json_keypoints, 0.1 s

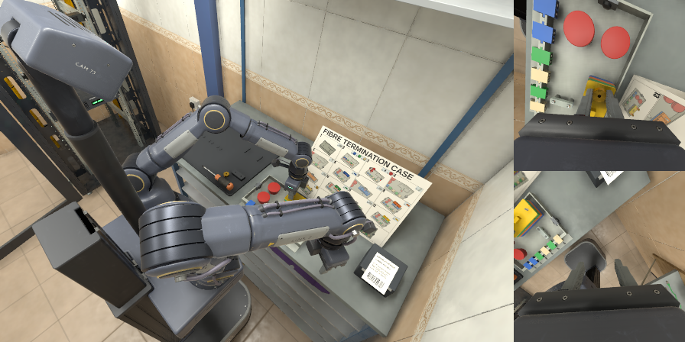R 242 -401 253, 0 0 -100, -50 -86 -1, 56. L 475 -158 72, -1 0 -100, 96 26 0, 24. Base. Camera -68 -456 902, 48 44 -76, 69 -72 2
{"right": {"points": [241.8, -401.6, 372.8, 261.4, -368.3, 253.1, 223.3, -433.8, 252.6]}, "left": {"points": [475.2, -158.1, 191.9, 495.9, -151.9, 71.8, 453.3, -163.5, 72.0]}, "base": [0.0, 0.0, 0.000]}

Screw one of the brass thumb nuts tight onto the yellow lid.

{"right": {"points": [242.1, -401.4, 372.8, 261.6, -368.1, 253.0, 223.6, -433.7, 252.6]}, "left": {"points": [475.0, -158.2, 192.1, 492.4, -161.1, 72.2, 458.6, -154.1, 72.1]}}
